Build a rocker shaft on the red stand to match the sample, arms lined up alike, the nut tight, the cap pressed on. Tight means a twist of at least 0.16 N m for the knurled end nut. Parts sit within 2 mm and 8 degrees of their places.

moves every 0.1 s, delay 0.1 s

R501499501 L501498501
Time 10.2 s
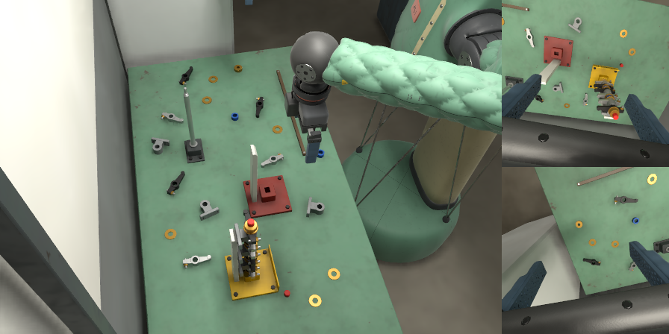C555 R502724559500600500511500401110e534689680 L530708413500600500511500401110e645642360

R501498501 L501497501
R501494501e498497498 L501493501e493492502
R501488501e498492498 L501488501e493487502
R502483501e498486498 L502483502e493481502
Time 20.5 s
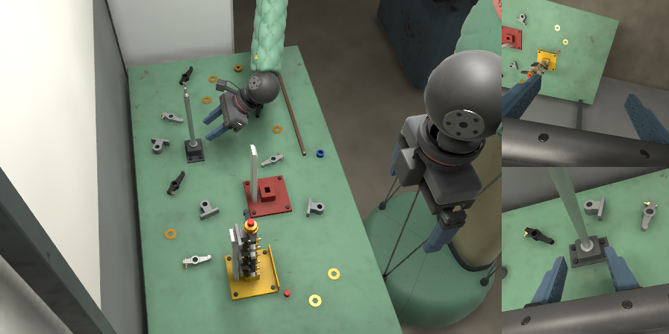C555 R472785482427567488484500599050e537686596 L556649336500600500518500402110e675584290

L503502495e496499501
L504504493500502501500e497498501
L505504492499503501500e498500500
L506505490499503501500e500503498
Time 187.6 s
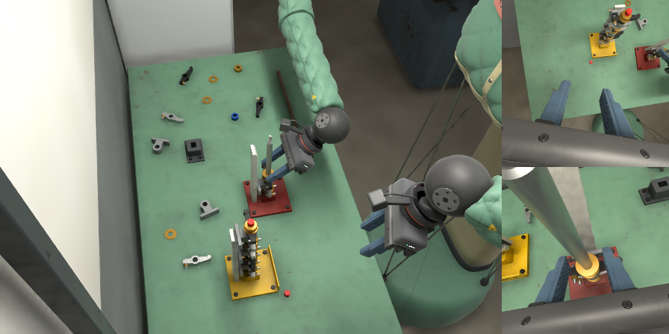C555 R513776439429569487482500598044e538719570 L551703351458590508517499599040e675650270

hold
R508491503
R516484505500500499500
R520482509501500496500
R518485514502500491500
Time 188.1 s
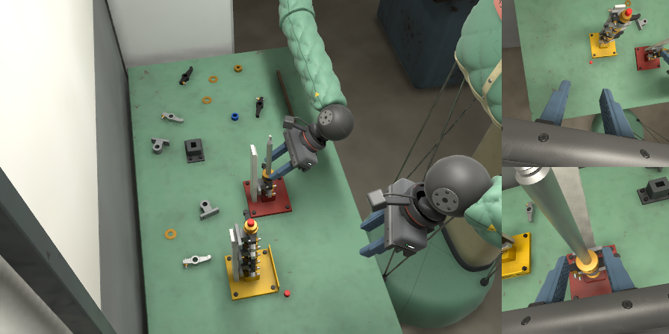C555 R516773439430570487482500598044e538718570 L551703351458590508517499599040e675650270

R516490529503500483500
R514496543504502476540
R511502550503514473540
R507506550501527473540
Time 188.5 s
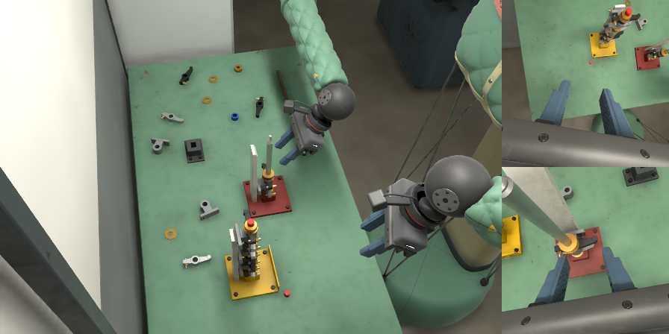C555 R524769452450586492485500599052e541713584 L551703351458590508517499599040e674650270

R503509546499536475535
R501510542497540478500
R499510540495544481500
R498511539493545484500
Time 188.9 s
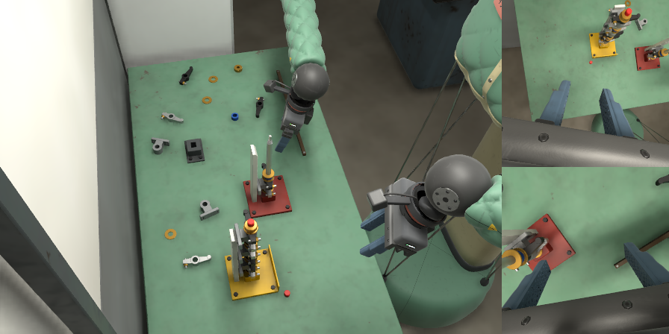C555 R525773470482598506536501593098e550717594 L551703351458590508517499599040e675650270

R497511538492546489500
R496511537493546493500e528506530
R496510535495547496500e525504526
R495510533498546499500
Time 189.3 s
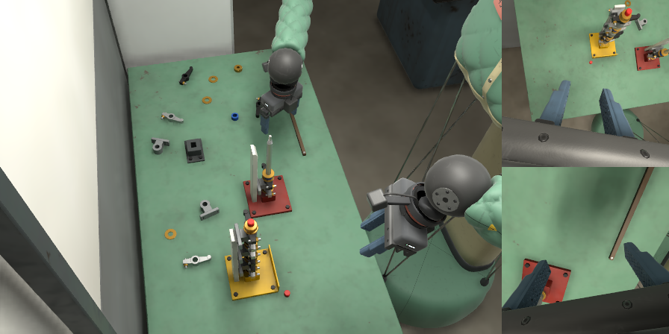C555 R524778484499600502582500558098e559719604 L551703351458590508517500599040e675650270

R495512532500547500500
R494512531500547500500
R493512531500548500500
R493512530500547500500
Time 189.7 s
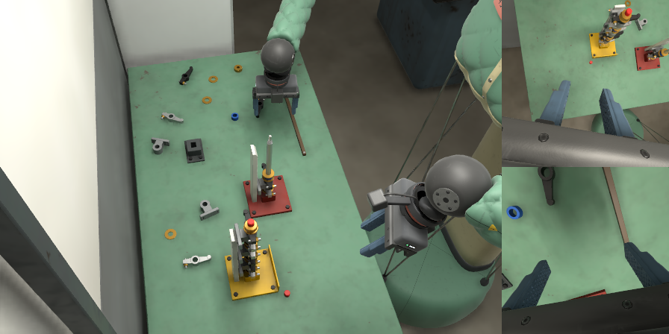C555 R521783498500600500599500485098e572721615 L551703351458590508517499599040e675651270

R492512529500546501500
R491513529500547501500
R491513528500547500500
R491514527500547500500e514506506
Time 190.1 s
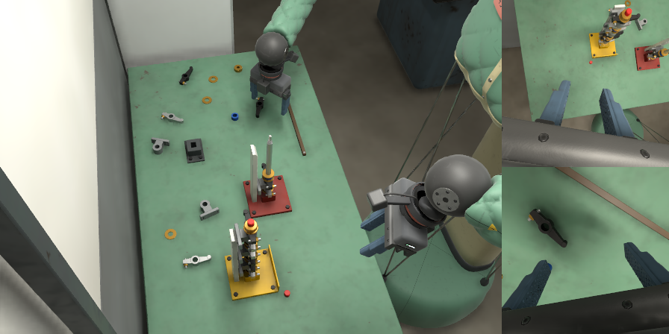C555 R517789510500600500567500426098e581723620 L551703351458590508517499599040e675651270

R490515525500546500500e512507503
R489517523500545500500e512510500
R491516517500540500500e510513497
R493515513500534501500e508513495
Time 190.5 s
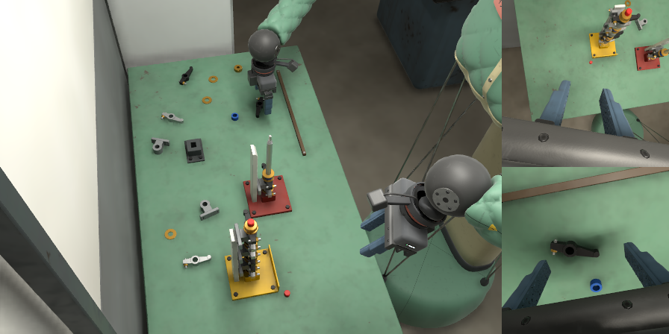C555 R513796520501600500509500400098e587726622 L551703351458590508517499599040e675650270

R496512508500525501500
R498508504500516500500
R500504501500507500500
hold
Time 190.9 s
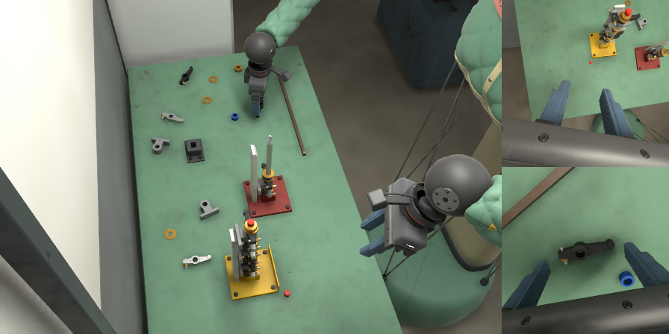C555 R511800523500600500477500403098e589730621 L551703351458590508517500599040e675650270

hold
R500499501500500500500
hold
R502503500
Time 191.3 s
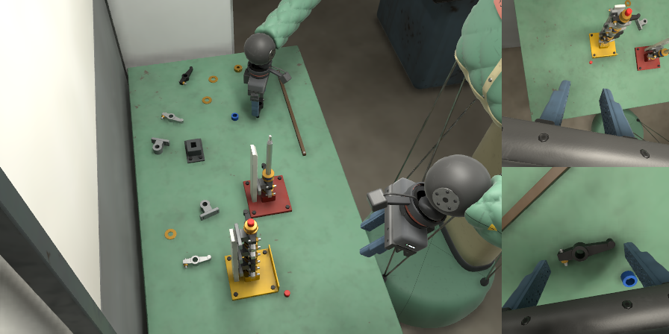C555 R511801523500600500476500403098e589730621 L551703351458590508517500599040e675650270

R503506499
R503508499
R501507500
R501508501
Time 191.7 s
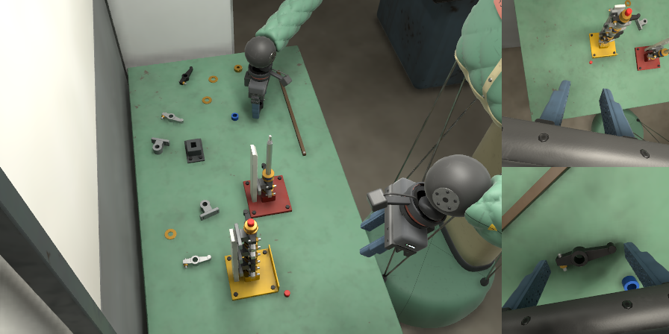C555 R512804522500600500476500403098e589731620 L551703351458590508517500599040e675650270

R501507501
R501506501
R500504501
hold
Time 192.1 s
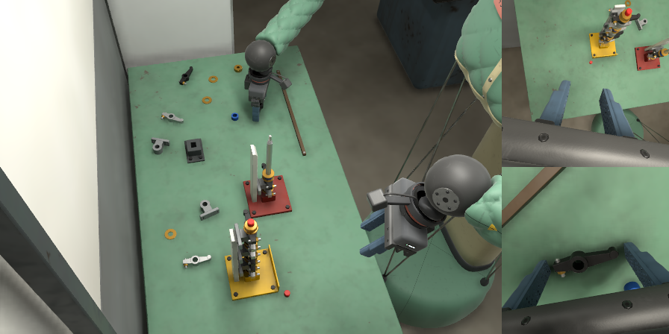C555 R512807522500600500476500403098e590732620 L551703351458590508517500599040e675650270

R501500501
R501499501500500500476
hold
hold
hold
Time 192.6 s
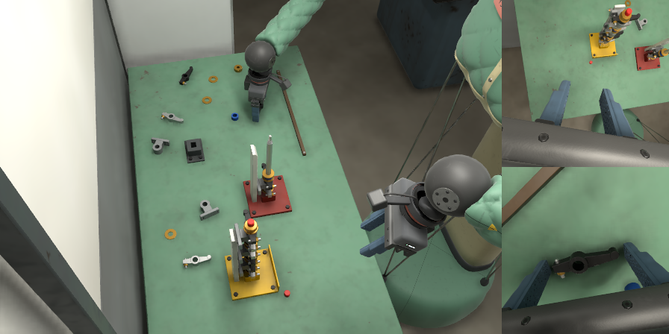C555 R512807522500600500476500403085e590732619 L551703351458590508517500599040e675650270

hold
hold
R501499501500500501492
hold
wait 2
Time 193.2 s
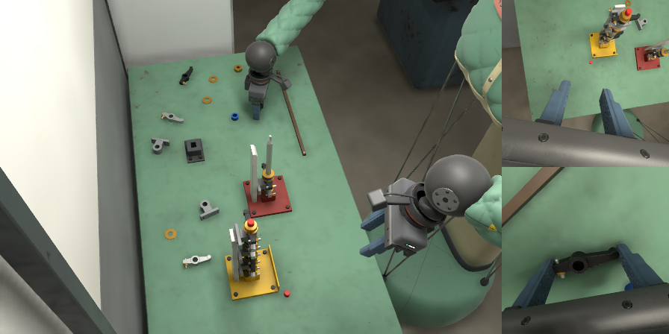C555 R512807522500600500476500403081e590732620 L551703351458590508517500599040e675650270

R501491501
R501482500
R500474498500495500500
R499471493500487499500
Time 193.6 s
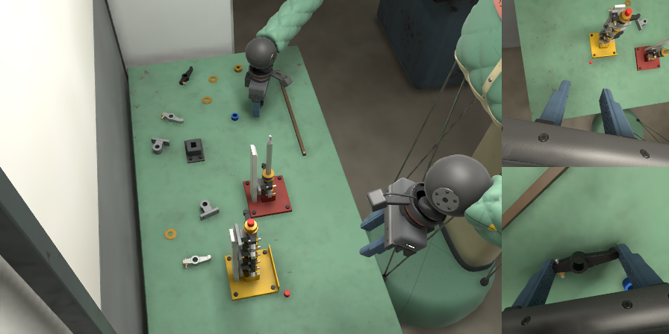C555 R512801522500600500479500402081e589730621 L551703351458590508517500599040e675650270

R496466482500475500500
R493462470500466500500
R492461461500460500500
R492463458500458500500e461494473
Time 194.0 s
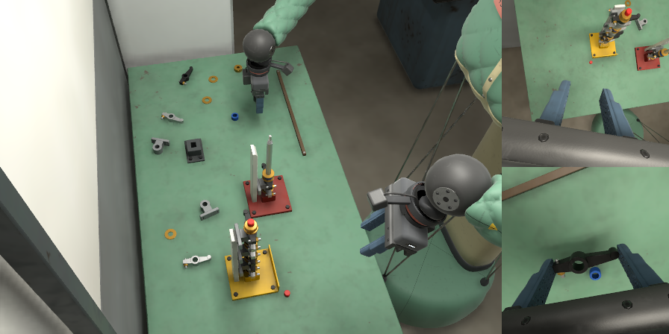C555 R509787511500600500523500403081e579727616 L551703351458590507517500599040e675650270

R494465457500456500500e461493472
R494465458500456500500e461492470
R495467458500455499500
R495468459500455500500
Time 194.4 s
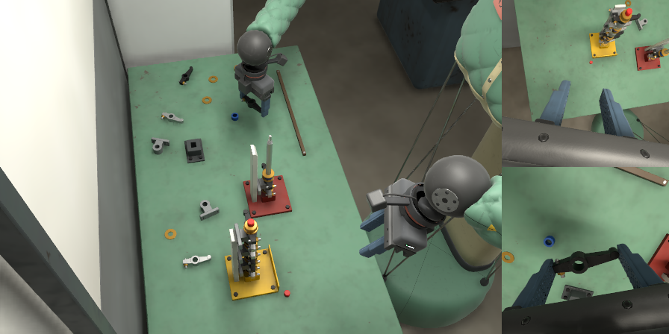C555 R506773492500600500577500436081e563724605 L551703351458590508517500599040e675651270

R497470460499456500500
R498469460499455500500
R498470461500455500500
R499470461500455500500
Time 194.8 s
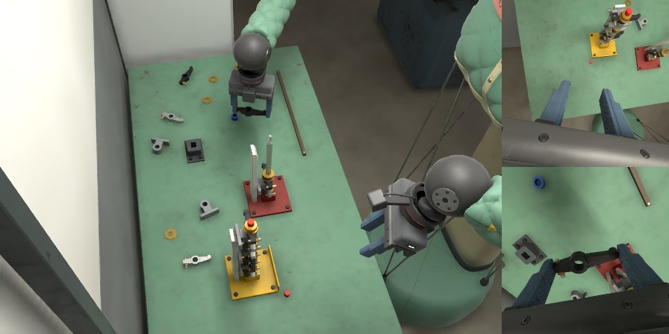C555 R504761476500600500600500495081e550719593 L551703351458590508517500599040e675651270

R501470461500454500500
R502471463499455500500
R504470463499454500500
R506471465500455500500
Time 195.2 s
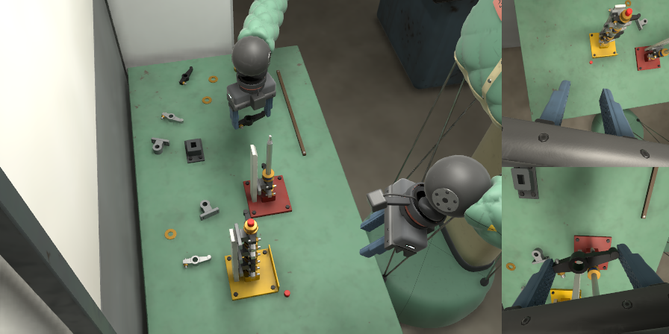C555 R504751461500600500586500550081e541714583 L551703351458590508517499599040e675651270

R509471466500455500500
R512472468499454500500
R515474473499455500500
R517477478500457500500
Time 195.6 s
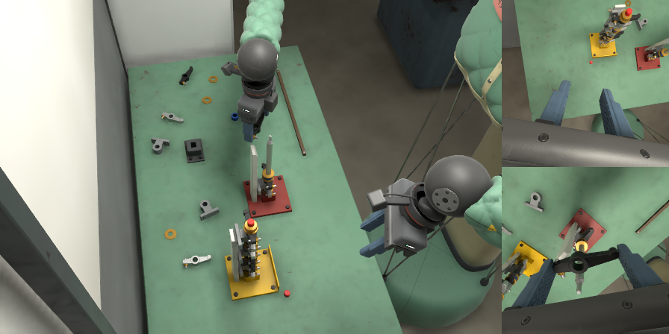C555 R508739446500600500530500595081e530704569 L551703351458590508517499599040e675651270

R517484486500463500500
R514494494499473500500
R509498499499481500500
R505500501500488500500
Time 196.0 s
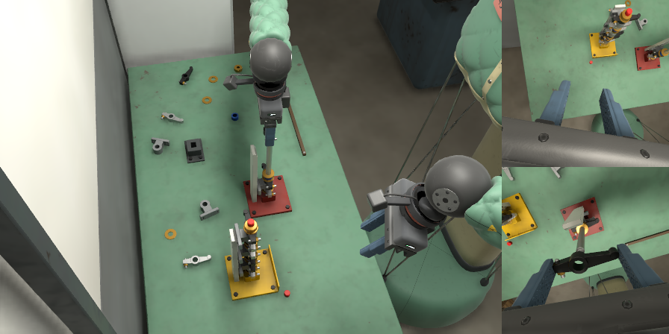C555 R514735441500600500487500599081e527700566 L551703351458590508517500599040e675650270

R502500501500495500500
R501500501
hold
R501499501500500500500
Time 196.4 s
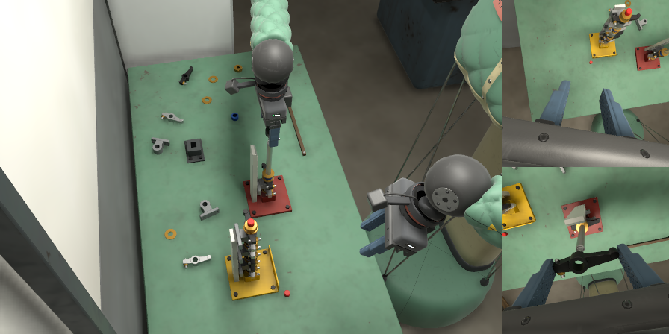C555 R514736441500600500482500598081e527700565 L551703351458590508517499599040e675650270

R501499501
R501503502500502500500
R502508502500503500500
R502513502500503500500
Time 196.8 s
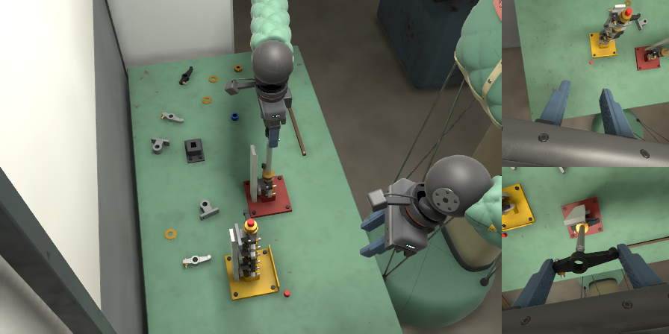C555 R514738441500600500485500599081e528701566 L551703351458590508517499599040e675650270

R501514501
R500514501
R501515501
R501516501
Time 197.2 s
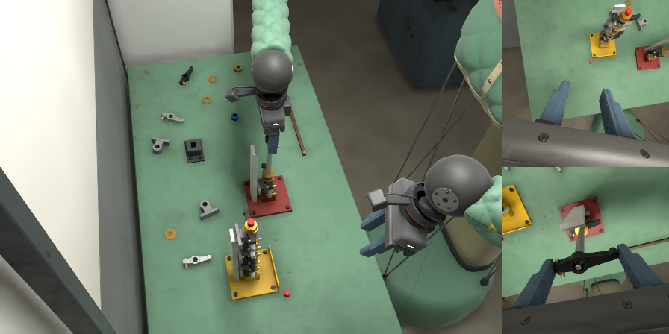C555 R514745441500600500486500599081e529704566 L551703351458590508517499599040e675650270

R501516501499500502500
R500512501498500508500
R500508501498500515500
R500507502497500519500
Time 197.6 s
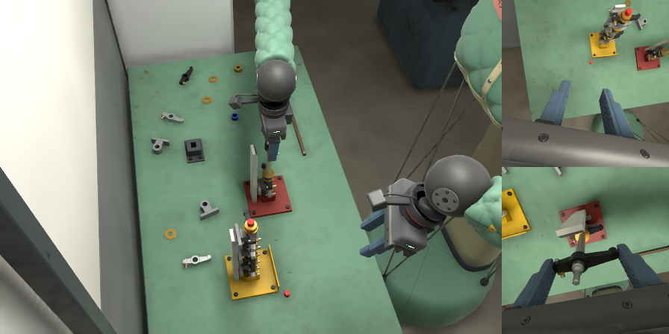C555 R514750441493600499486500599081e530706567 L551703351458590508517499599040e675650270

R500510501497500520500
R500512501497500520500
R500513501497499520500
R500513501497499520500
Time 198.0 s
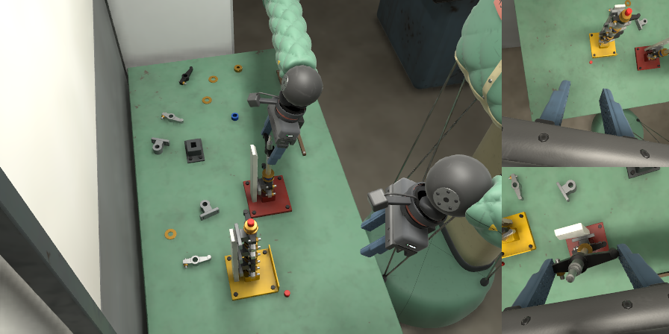C555 R514754441466594495486500599081e532707570 L552703351458590508517499599040e675650270

R500513501497500520500
R500513501497500520500
R500514501497500520500
R500515501497500520500
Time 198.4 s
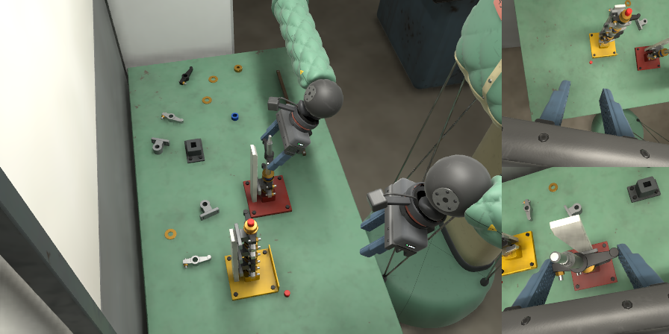C555 R513760441441580491485500599081e534711571 L551703351458590508517499599040e675650270

R500517501497500519500
R500522502498500510500
R501527502500500500500
R501523501
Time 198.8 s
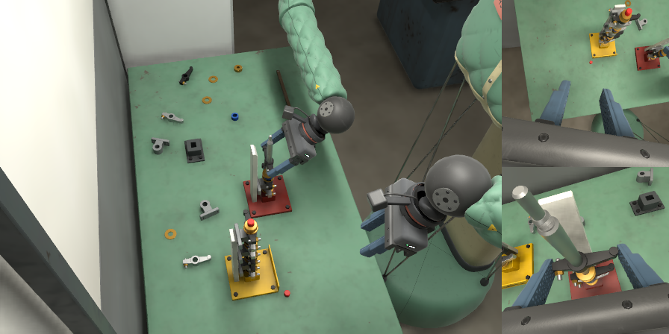C555 R513770441428568489485500599081e538718571 L551703351458590508517499599040e674650270

R501517501
R501509501e500502497
R501506501500500499513e499500497
Re499500497
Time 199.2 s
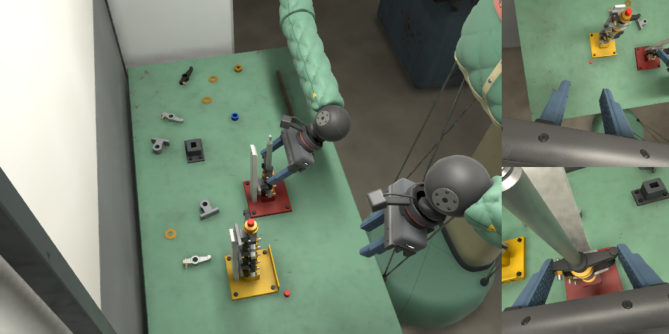C555 R513775441429569490485500599081e539720571 L551703351458590508517500599040e675650270

R501500501500500500500
hold
hold
hold
R508491502 L494499508500496500504
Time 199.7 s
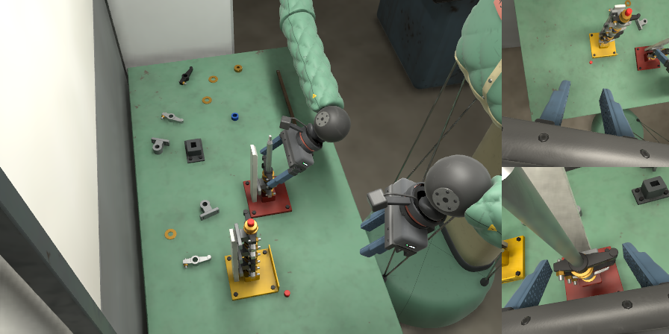C555 R513776441429570490485500599094e539720571 L551703351458590508517499599040e675650270

R515484504 L485499514499491500500
R517484508500499499500 L474501521499485500500
R515489514500497497500 L466504526500480500500
R515491530501494494500 L458508531500475500500
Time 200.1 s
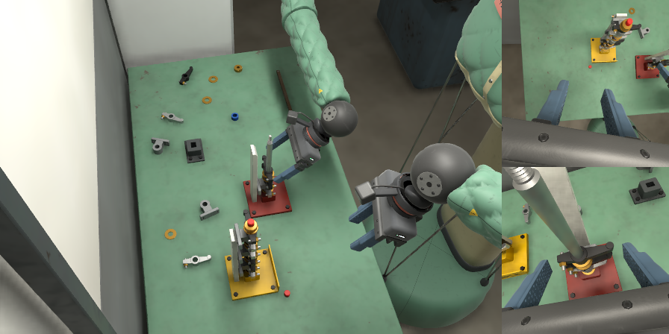C555 R519771443430570489484500599094e539718574 L544704357457590501501500600044e654644272

R513491546501493492500 L455510534499472500500e406479520
R510492558502492492500 L455513536499471501500e404481529
R507492561502492492500 L457515537500470501500
R505493562502492492500 L459518537500470500500
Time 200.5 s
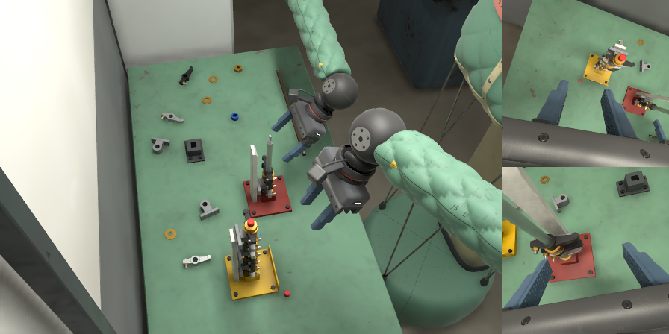C555 R523768461439577484474500597094e547707598 L525709371461590484462500593044e617637282

R503492564503492492500 L458520538500469500500
R501493564503492492500e535455560 L459524539500469501500
R499493564503492492500 L460527540500470501500
R498494564503493493500 L462529540500471500500
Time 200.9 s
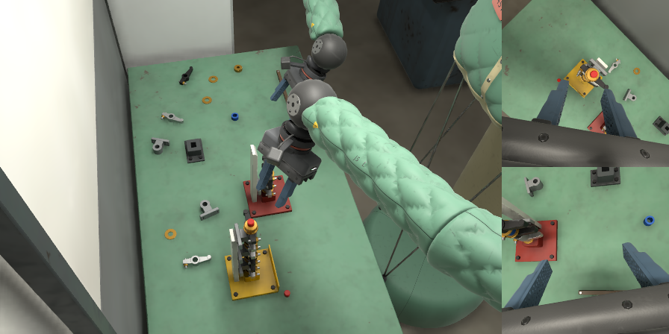C555 R524766484448583481464500593094e558694618 L509718385470591470430500571044e592638297

R497495565503493493500 L463533540500470500500e436523558
R497495562503493494500 L467535538499471501500e445526557
R496496562503494494500 L468538537499472501500e450533558
R497499553502495496500 L470542535497473501500e454536561
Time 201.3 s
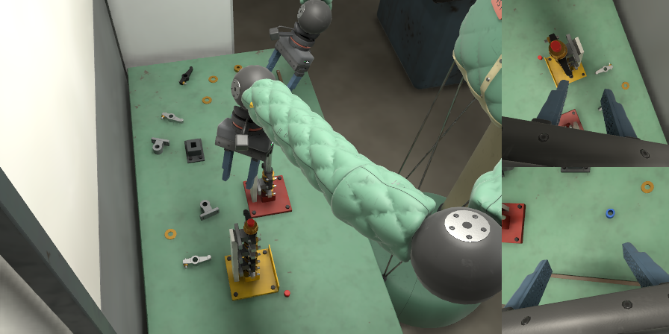C555 R523764515460589479454500589094e584674642 L492734404487590459405500531044e561650326

R497500539501496498500 L473543532495474501500e459534564
R499503523 L476549530492476501500
R499501510501499500500 L477550528489477501500
L481553524488479500500
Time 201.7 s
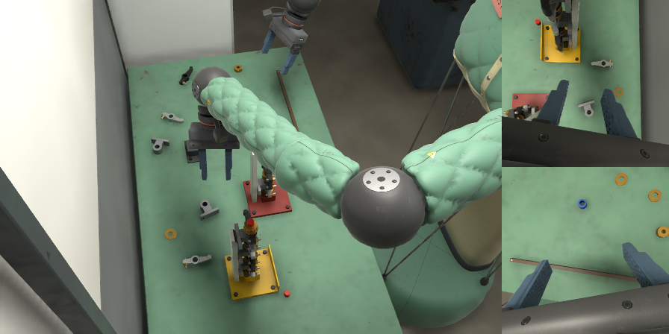C555 R521765529464591478450501586094e592669647 L480753418504586449400501494044e547664352

L484555522489480499500
L488555516490482498500e486548570
L492556512490484497500e492549570
L495552508491488497500e498548565
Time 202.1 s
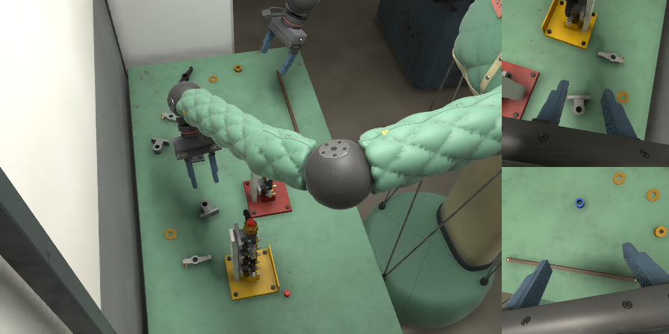C555 R521765530464591479450500586094e593670647 L474776427522576439406500466044e541683379

L497546504494491498500e502544557
L499535500496495499500
L501527498497499499500
L501515497
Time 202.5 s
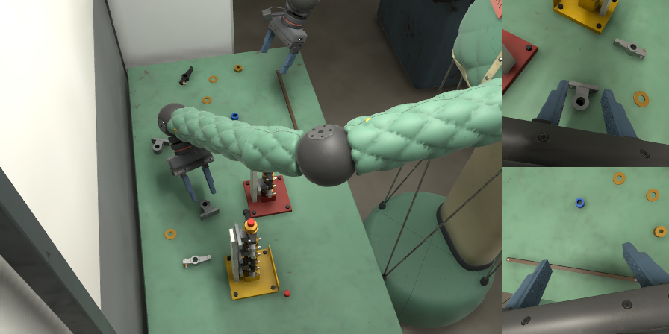C555 R521765530464591479450500586094e592670647 L472794430533570436411500455044e542697394

hold
hold
hold
hold
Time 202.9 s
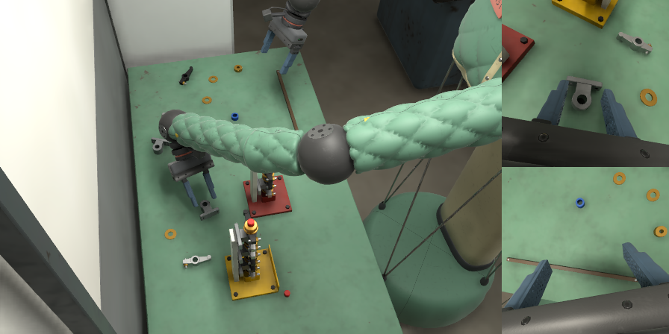C555 R521765530464591479450500586094e592670647 L472797429532569435410500456044e543698395

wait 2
R502499498 L501498498
hold
R502498498
L502499499
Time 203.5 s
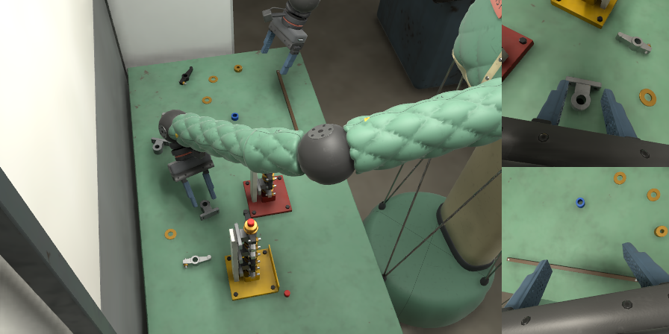C555 R521765529464591479450500586094e592670647 L472797429532569435410500456044e543698395

hold
L502500499
L503503500500499500500
L503507500
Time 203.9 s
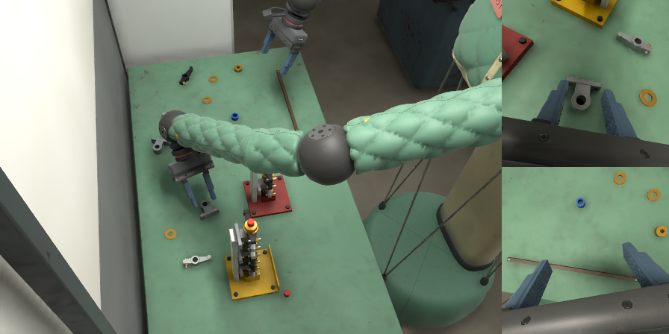C555 R521765529464591479450500586094e592670647 L472798429532569435411500455044e543698395

L503509500
L502510499
L501509499
L501508499
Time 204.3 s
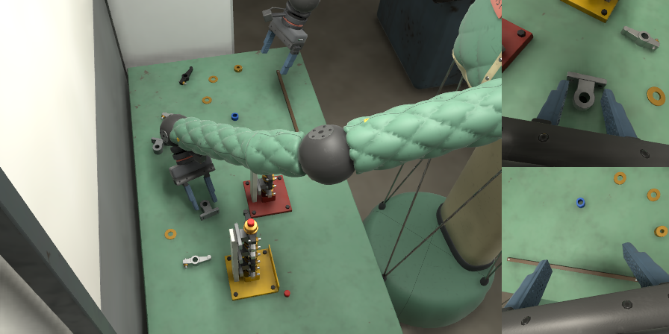C555 R521765529464591479450500586094e592670647 L472802429533569436411500455044e543701397

L502506499
L502504500
hold
hold
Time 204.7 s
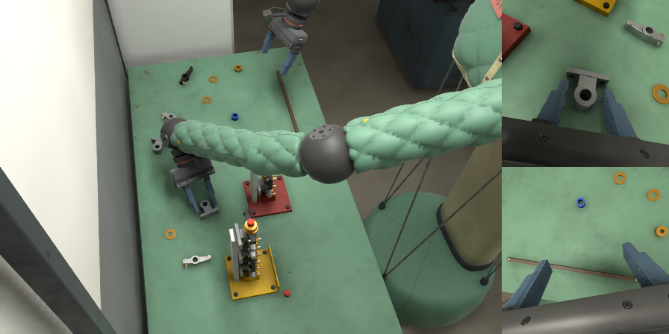C555 R521765529464591479450500586094e592670647 L472805429533569436411500455044e544703399

L502498499500500500476
hold
hold
hold
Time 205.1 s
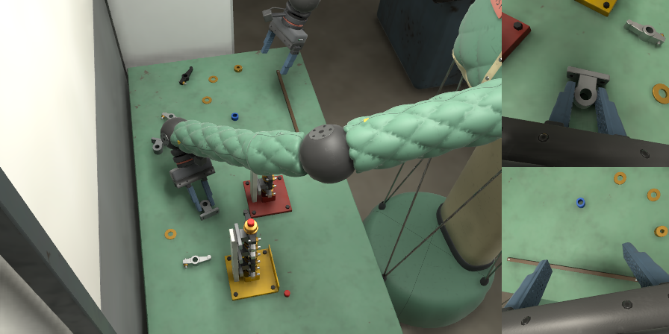C555 R521765529464591479450500586094e592670647 L472805429533569436411500455028e544703399

hold
L502498499500500501492
hold
hold
hold
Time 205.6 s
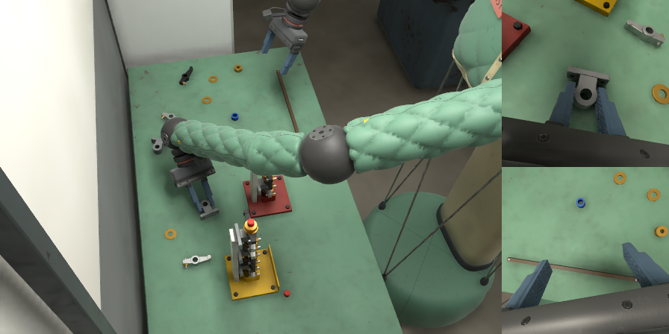C555 R521765529464591479450500586094e592670647 L472805429532569436411500455027e544703399

L502490499
L501479500501501500500e496491504
L501467500501506500500e492480495
L502459502500513500500e492472488
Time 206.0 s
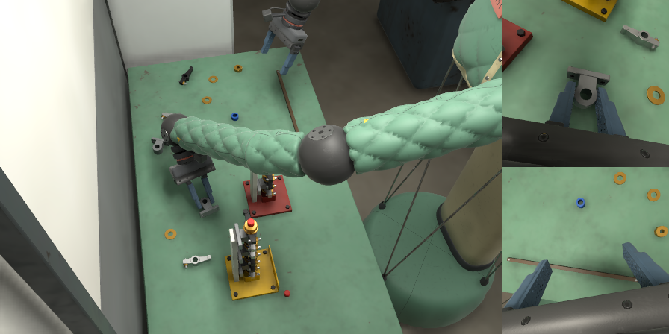C555 R521765529464591479450500586094e592670647 L472798429530570435409500458027e542697394

L504451505500522500500e491464482
L506444507500528499500e492455479
L510441508500532499500e493449478
L514441509500534500500e496447476
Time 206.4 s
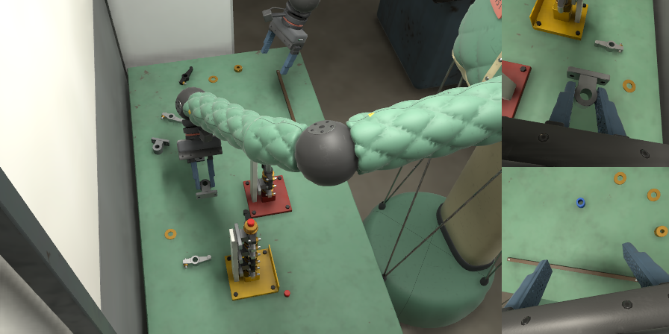C555 R521765529464591479450500586094e592670647 L474780432508570429401500489027e540683384

L518443508500535500500e499446476
Re496501498 L522445508499536500500e503446476
L527448507499537500500e506445475
R501499499 L532450507500538499500
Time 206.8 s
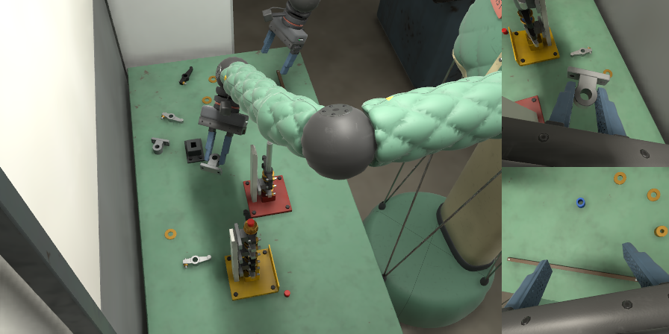C555 R521765529464591479450500586094e592670647 L482757436471569434408499540027e540658371

L537454506500538499500
L542456505500539500500
L547464503500538500500
L549472502500536500500e523466464
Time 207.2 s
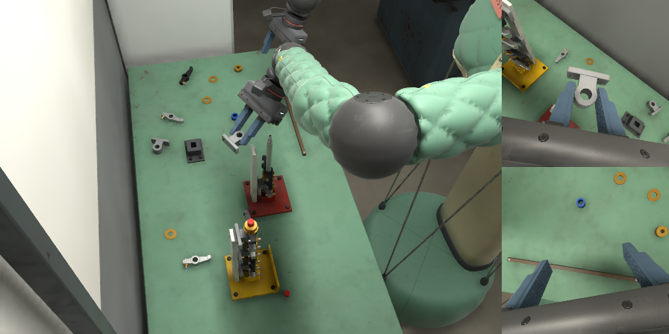C555 R521765529464591479450500586094e592670647 L497738438441569459443500582027e546636356

L542483501500529500500e519476472
L530494500500521499500
L515501500500513499500
L507502500500507500500
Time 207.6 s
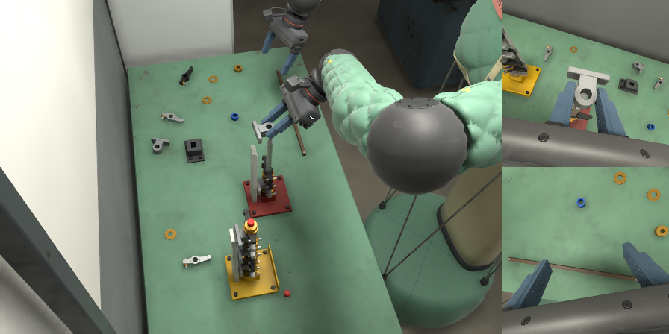C555 R522765529464591479450500586094e592670647 L513733439430570484478500598027e554624344

L503501499500503500500
hold
hold
hold
